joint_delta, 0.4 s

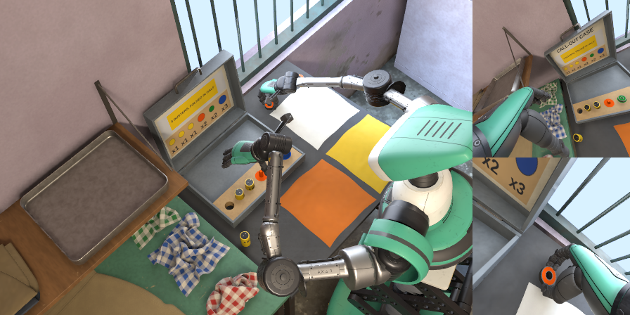R joints 79 35 -87 43 -118 40 -142, 713 -366 16, 0 0 -100, 96 -28 0, 33, tips 15 22 124, 24 70 125, 6 70 125, -10 41 58, -21 40 52. L joints 110 44 -69 108 73 -97 59, 512 124 395, 0 0 -100, -100 0 0, 96, tips 15 12 123, 21 -106 124, 4 -106 125, -13 -107 122, -28 -104 102. Torso joints 220. Base. Camera 13 838 1751, 33 -44 -83, -87 -48 -10

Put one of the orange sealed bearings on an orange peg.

R508512500521497511506485t501514497i499492498m500494499r500500500l500500500 B500500500
